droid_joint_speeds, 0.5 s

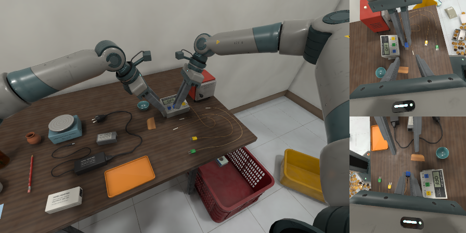R joints 106 42 -118 88 -50 62 -52, 645 -195 130, -10 45 -89, 98 -9 -15, 15. L joints 87 17 -82 92 90 -67 -9, 635 -112 166, 9 -50 -86, -99 -13 -3, 57. Torso joints 656. Camera 135 -27 585, 68 -21 -70, -30 -96 0

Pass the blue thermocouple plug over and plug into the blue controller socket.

[0.07, -0.38, -0.23, -0.38, 0.10, 0.28, 0.98, 1.00, -0.05, 0.44, 0.11, 0.24, 0.06, 0.13, -0.15, 0.45, 0.002]
